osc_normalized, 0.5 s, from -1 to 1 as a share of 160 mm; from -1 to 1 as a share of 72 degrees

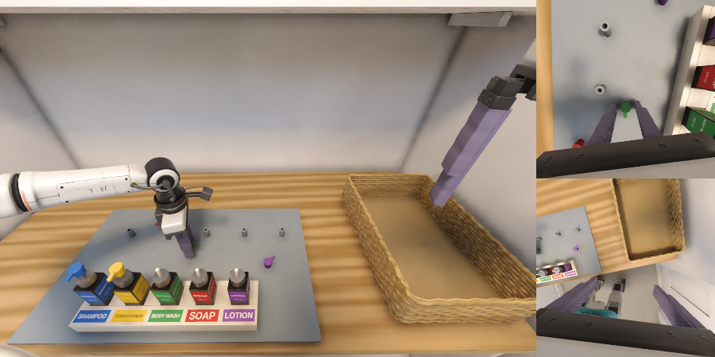R 405 -173 393, 0 0 -100, 0 -100 0, 128. L 416 370 37, 0 0 -100, -81 -59 0, 42. Base. Head 20 37. Camera 152 30 561, 75 27 -60, 34 -94 0

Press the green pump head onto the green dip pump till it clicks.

[0.000, 0.000, 0.000, 0.000, 0.000, 0.000, -1.00, 0.001, -0.002, -0.039, 0.000, 0.000, 0.000, 0.79, 0.000, 0.000, 0.000, 0.000, 0.000]
